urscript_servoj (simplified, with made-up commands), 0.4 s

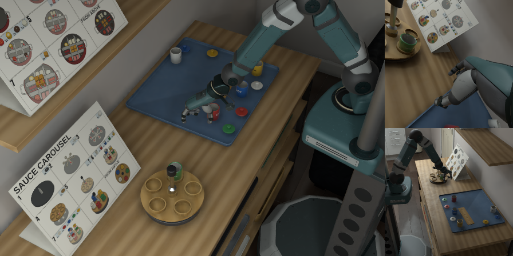R joints -33 29 123 -9 -4, 480 293 144, 3 -3 -100, 80 60 0, 49, tips 15 3 124, 15 90 126, 7 43 74. Torso joints 666. Base. Camera -294 1330 1473, 42 -55 -73, -79 -61 0
servoj([-0.5838, 0.5099, 2.1420, -0.1598, -0.0732])
rq_move(125)
set_thumb([0.015, 0.003, 0.124])
set_index([0.015, 0.090, 0.126])
set_middle([0.007, 0.043, 0.074])
set_torso([0.666])
set_base([0.000, 0.000, 0.0000])

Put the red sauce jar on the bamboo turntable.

servoj([-0.3853, 0.5202, 2.2223, -0.2491, -0.1186])
rq_move(124)
set_index([0.015, 0.091, 0.125])
set_base([0.000, 0.000, 0.0002])
